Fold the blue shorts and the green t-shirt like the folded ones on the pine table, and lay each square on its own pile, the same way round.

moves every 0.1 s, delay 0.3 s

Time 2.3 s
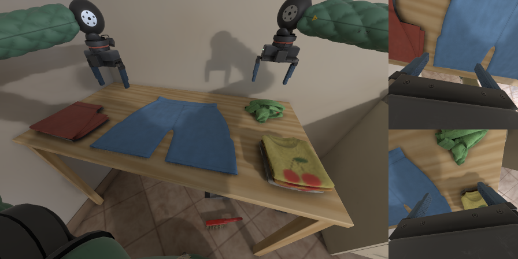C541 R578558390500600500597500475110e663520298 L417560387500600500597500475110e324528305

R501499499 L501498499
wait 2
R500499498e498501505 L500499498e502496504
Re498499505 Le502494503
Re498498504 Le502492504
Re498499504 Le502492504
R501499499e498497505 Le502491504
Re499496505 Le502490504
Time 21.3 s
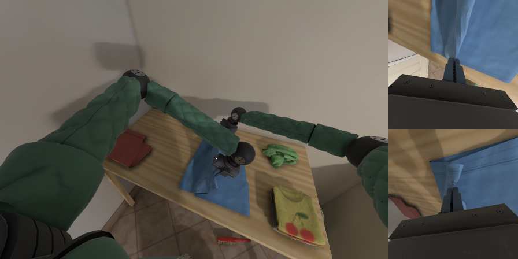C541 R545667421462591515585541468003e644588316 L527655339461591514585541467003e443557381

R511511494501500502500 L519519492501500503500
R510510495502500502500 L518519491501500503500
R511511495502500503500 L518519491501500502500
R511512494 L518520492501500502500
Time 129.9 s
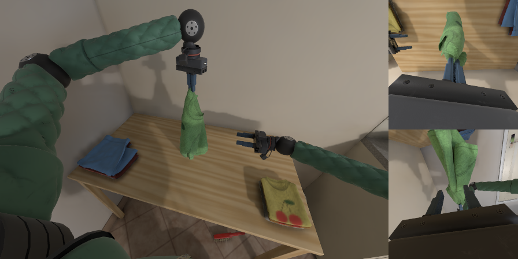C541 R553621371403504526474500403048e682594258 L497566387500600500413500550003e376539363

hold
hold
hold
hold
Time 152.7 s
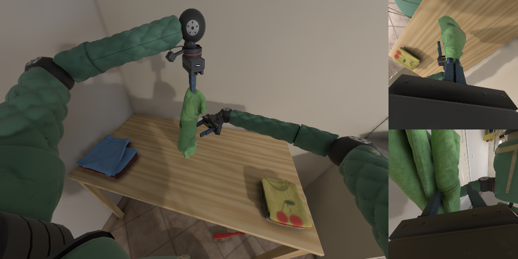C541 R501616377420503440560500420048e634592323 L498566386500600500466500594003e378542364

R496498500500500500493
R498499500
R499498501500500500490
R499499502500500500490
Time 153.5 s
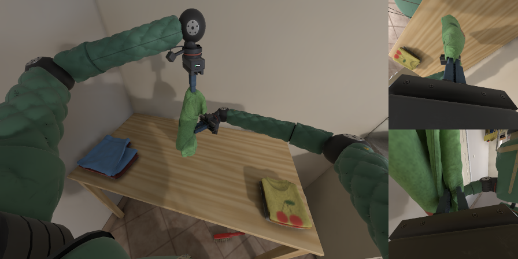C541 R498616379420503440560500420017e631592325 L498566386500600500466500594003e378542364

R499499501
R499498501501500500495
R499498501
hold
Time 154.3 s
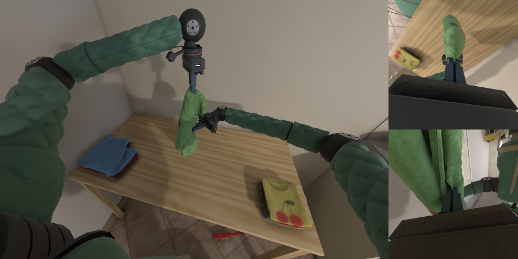C541 R496616381420504440560500420003e629592326 L498566386500600500466500594003e378542363

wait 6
R502499499500501500500 L501498499500499500500
R503499499500502500500 L500498499500497500500
R505498500500503500500 L500498498500494500500
R506498501500504500500 L501498498500492500500
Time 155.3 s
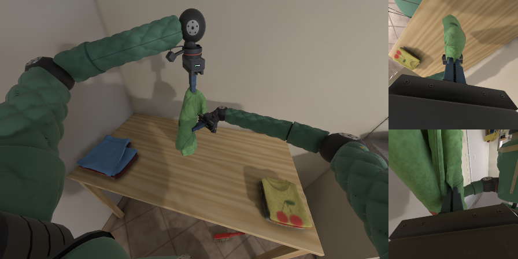C541 R497616381420504440560500420003e629592326 L498566386500600500465500594003e378542363

R508498501500505499500 L501499498500489500500
R509498502501506499500 L500499499500487501500
R511497503501506499500 L500499499500485501500
R511498502501507499500e508499495 L500498499500484500500
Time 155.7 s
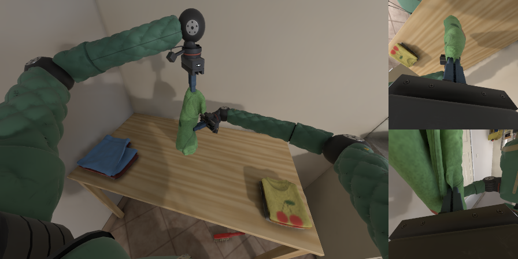C541 R499616382417504445556500417003e633592324 L498566386501600500455500589003e378541363

R512498502500507499500e509498494 L500498500501484500500
R512497502500507499500 L499498500501485500500
R512497502501507499500 L500499499500485500500
R512497502501507499500 L500500499500484500500e502499501
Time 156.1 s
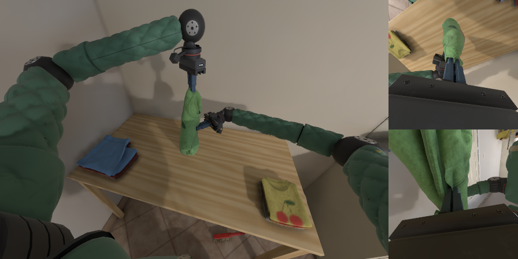C541 R503616384412506453547500412003e639590320 L497566387500600500436500577003e377541363

R512497502501507500500 L500499500500484500500
R513496501500507500500 L499498500500484500500
R513496501500507499500 L500499500500484500500
R513496501501508499500 L500499500500484500500
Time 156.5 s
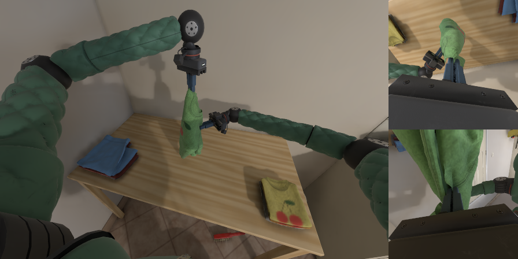C541 R508615385408507462538500408003e645590315 L497566387500600500421500561003e377540362

R513496500501508498500 L500499501500484500500
R514496500500508497500 L499499501500483500500
R513495500500507496500 L499499501500482500500
R514495500501507495500e511487493 L499499502500482500500e503499501
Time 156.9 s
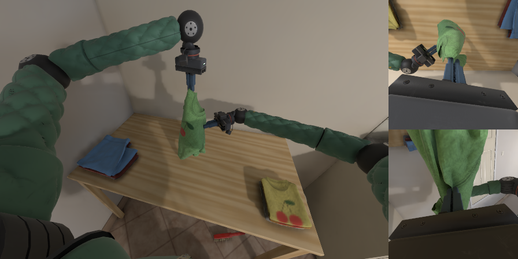C541 R513614386404510473527500404003e651589310 L496567388500600500407500538003e376540362

R514494500501507495500e511485493 L499499502500483500500
R515493500501508495500 L499499503500483500500
R514493499501508496500 L499499503500483500500
R515492499500508496500 L499500503500483500500
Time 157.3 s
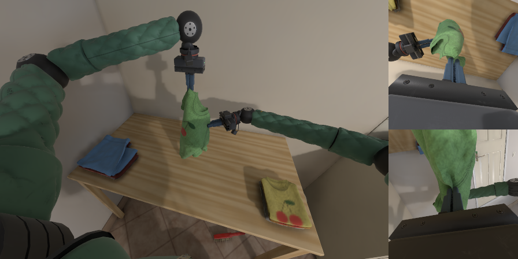C541 R518613387403516482518499402003e658582305 L496567389500600500401500516003e375538362

R515492499500508495500 L500500504501483500500
R515491499500508495500 L500500504500482501500
R515490500501507495500 L500500504500482501500
R515491500501507495500 L500499504500483500500
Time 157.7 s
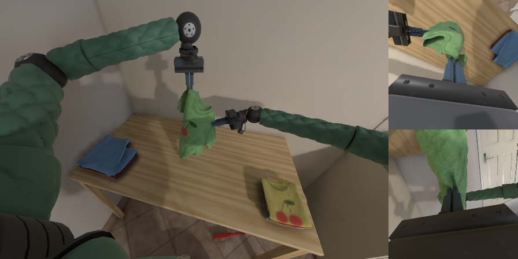C541 R524611387403522494506499400003e664576300 L495568392500600500400500492003e375538362

R514490501501508495500 L500500505500482500500e506499503
R513490500500508495500 L501500504501483500500e506498503
R513490501500507494500 L502500504502484500500e506498503
R514489501501507493500e504471498 L502500505503485499500e505500503
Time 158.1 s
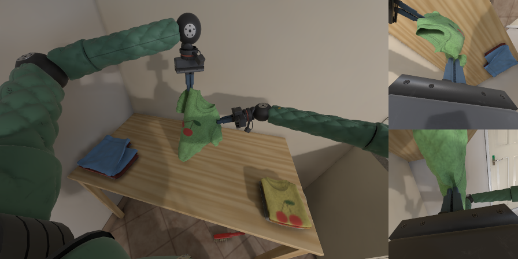C541 R530607388404529504495500400003e669568295 L495568394500600500406500466003e375538362

R514489502501507492500e502467499 L501500506503486499500e507503504
R513488502500506491500e500466499 L501500507504487500500e506502504
R514488503500506490500 L502501507504486500500
R514487503500507491500 L502501508504486500500
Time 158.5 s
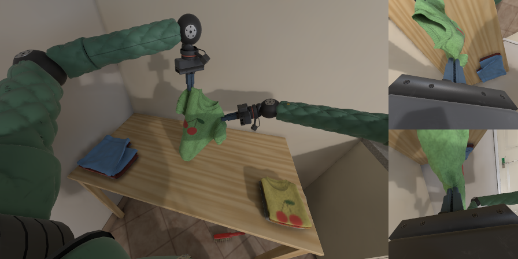C541 R536603389409539515484502401003e672556291 L495569397500600504417502445003e375536362

R514486503500507491500 L502501508503486500500
R513486503501506491500 L503501507503486499500
R513485504501506491500 L503501508504486499500
R512486503500507491500 L502501508504486500500
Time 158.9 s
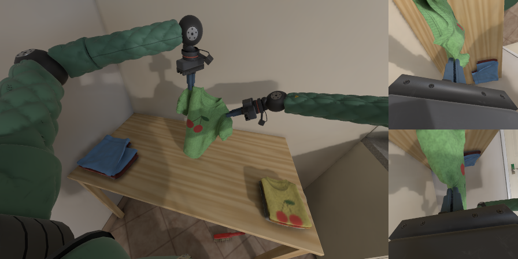C541 R541599391416549522476504403003e672539289 L496570401499600508428505431003e377536362

R512486503500507491500 L501501508504486500500
R511487504500506491500 L501501507503487500500
R510487504500506491500 L501501507503487500500e509500505
R510487504500506491500 L502501507504488500500e510498505
